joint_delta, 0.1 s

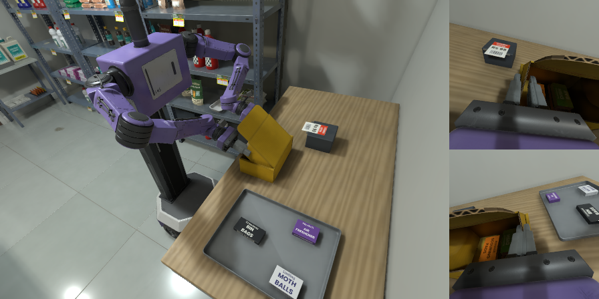R joints 89 26 57 114 -26 99 90, 554 -63 124, 94 -1 -35, -2 -100 -2, 2. L joints 63 48 82 120 -39 89 75, 552 139 123, 94 2 -34, 3 -100 2, 18. Torso joints 815. Base. Camera 859 -630 739, -44 59 -68, 85 51 -10

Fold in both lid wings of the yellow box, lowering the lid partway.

R500501501501502500500502 L501510495527489522490500 B500500500
